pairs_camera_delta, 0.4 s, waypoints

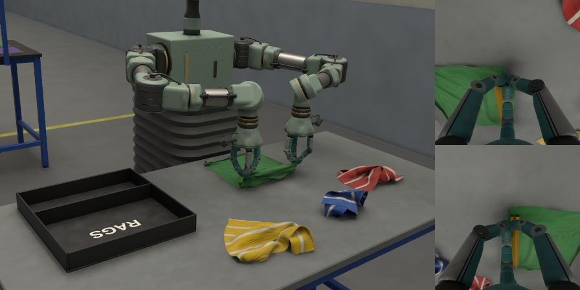R 84 85 1545, -3 94 34, -11 -34 93, 0, tips 0 -3 146, 7 9 146, -7 2 142. L 259 47 1674, -4 94 34, 92 17 -36, 1, tips 0 6 147, 5 -8 147, -9 -5 141. Base. Camera 655, 4 -94 -34

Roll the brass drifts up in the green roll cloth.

R: position x=-7 y=+2 z=+10 rotation rx=+0.1 ry=+0.0 rz=+0.1 grip=+25 thumb thumb_x=+0 thumb_y=+24 thumb_z=-17 index index_x=-29 index_y=-22 index_z=-25 middle middle_x=+21 middle_y=-11 middle_z=-16 | L: position x=-6 y=+2 z=+10 rotation rx=+0.1 ry=+0.0 rz=+0.0 grip=+23 thumb thumb_x=+0 thumb_y=-26 thumb_z=-18 index index_x=-30 index_y=+22 index_z=-28 middle middle_x=+20 middle_y=+11 middle_z=-14 | base forward=+0 left=+0 turn_left=+0.0
